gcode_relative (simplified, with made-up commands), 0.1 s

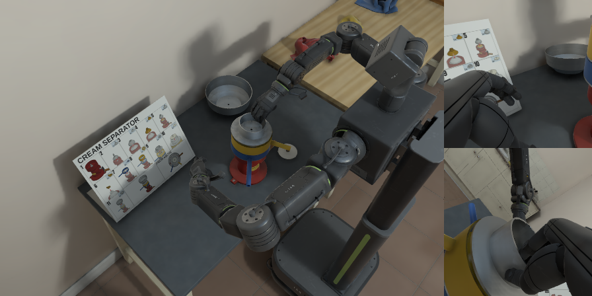R 404 130 1055, 15 31 -94, -9 95 30, 0, tips 13 32 104, 16 43 105, 3 43 103, -10 47 101, -23 55 91. L 443 360 941, 4 -60 -80, -97 17 -17, 64, tips 13 -1 104, 19 -78 105, 5 -78 105, -8 -34 56, -18 -32 50. Base. Camera -141 894 2117, 42 -43 -80, -72 -70 0

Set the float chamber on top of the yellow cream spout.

T1 G91 G1 X-0.1 Y0.0 Z-2.2
T2 G91 G1 X0.0 Y0.0 Z0.0 A0.0 B0.0 C0.0 S64.2
